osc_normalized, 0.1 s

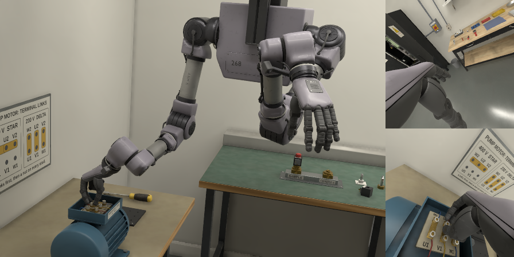R 387 -424 214, 1 0 -100, -3 -100 0, 12, tips 15 34 124, 22 61 125, 5 60 125, -11 40 66, -27 38 59. L 565 263 599, 0 0 -100, -80 -61 0, 96, tips 15 12 123, 26 -105 124, 5 -106 125, -16 -106 122, -40 -102 103. Base. Camera 1638 436 883, -89 -37 -26, -40 91 7

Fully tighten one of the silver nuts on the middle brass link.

[0.002, -0.001, 0.003, 0.000, 0.000, 0.000, 0.61, -0.003, 0.007, -0.002, 0.000, 0.000, 0.000, 0.000, 0.000, 0.000, 0.000, 0.000, 0.000, 0.000, 0.000, 0.000, 0.000, 0.000, 0.000, 0.000, 0.000, 0.000, -1.00, 0.000, 0.000, 0.000, 0.000, 0.000, 0.000, 0.000, 0.000, 0.000, 0.000, 0.000, 0.000, 0.000, 0.000, 0.000, 0.000, 0.000, 0.000]
